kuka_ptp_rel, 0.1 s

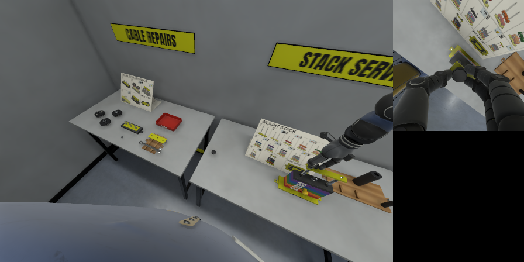R joints 115 55 -128 119 -69 5 -158, 647 -366 290, 0 0 -100, 62 -78 0, 24, tips 0 -24 178, 15 23 179, -15 23 179. Torso joints 889. Base. Camera 127 25 882, 59 29 -75, 43 -90 -1

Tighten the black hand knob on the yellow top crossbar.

PTP_REL {A1 -0.16, A2 0.06, A3 0.18, A4 -0.02, A5 -0.05, A6 -0.07, A7 10.48}
GRIP(7.6)
SET_thumb({thumb_x 0.0, thumb_y 7.9, thumb_z -3.9})
SET_index({index_x 0.0, index_y -6.0, index_z -2.0})
SET_middle({middle_x 0.0, middle_y -6.0, middle_z -2.0})
